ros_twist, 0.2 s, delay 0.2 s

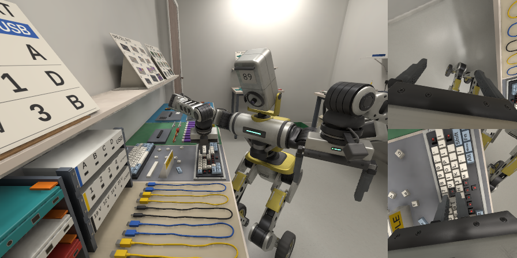R 337 -114 863, -24 -22 -95, -68 73 0, 16. L 400 340 954, 0 0 -100, 19 -98 0, 110. Base. Camera 865 384 1239, -64 -68 -35, -72 69 -4

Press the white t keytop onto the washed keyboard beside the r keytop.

right_twist: {linear: {x: 0.000, y: 0.000, z: 0.000}, angular: {x: 0.00, y: 0.00, z: 0.00}}
right_gripper: {position: 0.014}
left_twist: {linear: {x: 0.000, y: 0.000, z: 0.000}, angular: {x: 0.00, y: 0.00, z: 0.00}}
left_gripper: {position: 0.110}
cmd_vel: {linear: {x: 0.000, y: 0.000}, angular: {z: 0.00}}
